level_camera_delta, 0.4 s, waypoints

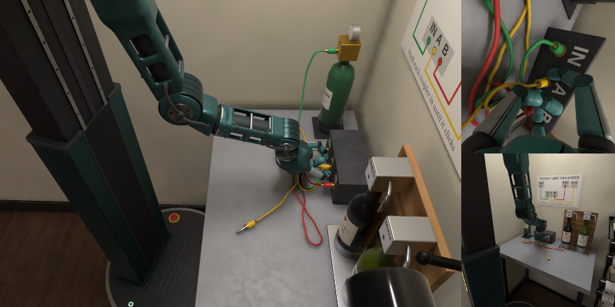R 237 832 651, 74 64 19, 67 -73 -17, 40, tips 0 29 107, 24 14 152, -24 14 152. Base. Camera 1636, -2 76 65, 100 3 0

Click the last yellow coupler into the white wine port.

R452469477495551503500t500500499i500500499m500500500 B500500500
